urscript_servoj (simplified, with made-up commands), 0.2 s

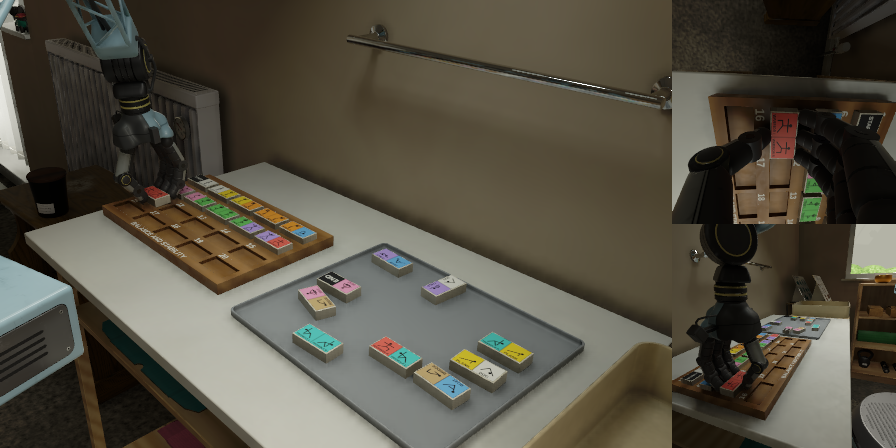R joints -32 56 1 80 -7 42 52, 750 409 808, 7 -4 -100, 97 -25 8, 31, tips 0 -29 176, 30 26 178, 0 26 178, -30 25 178. Torso joints 505. Camera -145 -607 1365, 76 47 -44, 53 -85 1
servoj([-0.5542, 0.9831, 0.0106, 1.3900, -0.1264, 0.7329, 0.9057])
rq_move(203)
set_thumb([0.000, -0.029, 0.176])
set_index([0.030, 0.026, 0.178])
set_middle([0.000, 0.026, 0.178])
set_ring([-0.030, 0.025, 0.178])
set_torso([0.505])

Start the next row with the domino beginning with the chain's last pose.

servoj([-0.5183, 0.9920, 0.0447, 1.3750, -0.1024, 0.7496, 0.8695])
rq_move(228)
set_thumb([0.000, -0.016, 0.172])
set_index([0.030, 0.020, 0.176])
set_middle([0.000, 0.019, 0.176])
set_ring([-0.030, 0.019, 0.176])
